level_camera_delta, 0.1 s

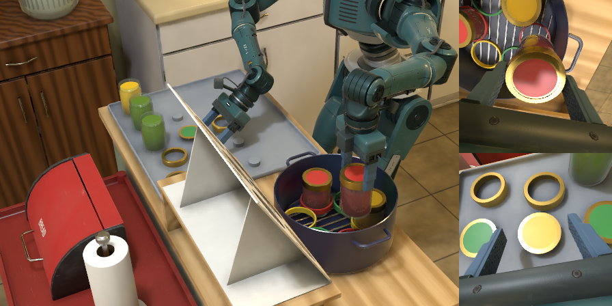R -113 1084 1517, -70 63 -34, -44 -1 90, 80. L 220 907 1120, 0 100 -1, 41 -1 -91, 71. Base. Camera 1141, -3 60 80, 100 5 0

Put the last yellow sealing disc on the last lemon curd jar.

R490523495500500500500 L500528501500500500487 B500500500
